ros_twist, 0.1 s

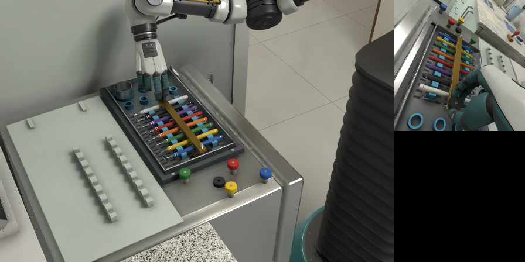R 506 -459 53, 1 3 -100, 42 91 3, 19, tips 15 28 124, 24 62 126, 6 63 125, -10 40 66, -21 39 59. Base. Camera 1115 471 901, -46 -59 -67, -78 63 -1

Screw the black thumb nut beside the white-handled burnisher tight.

twist: {linear: {x: 0.009, y: 0.002, z: -0.003}, angular: {x: 0.00, y: 0.02, z: -1.60}}
gripper: {position: 0.003}
thumb: {thumb_x: 0.000, thumb_y: 0.011, thumb_z: -0.001}
index: {index_x: -0.004, index_y: -0.020, index_z: -0.006}
middle: {middle_x: 0.000, middle_y: -0.012, middle_z: -0.002}
ring: {ring_x: 0.000, ring_y: 0.000, ring_z: 0.000}
little: {little_x: 0.000, little_y: 0.000, little_z: 0.000}
cmd_vel: {linear: {x: 0.000, y: 0.000}, angular: {z: 0.00}}
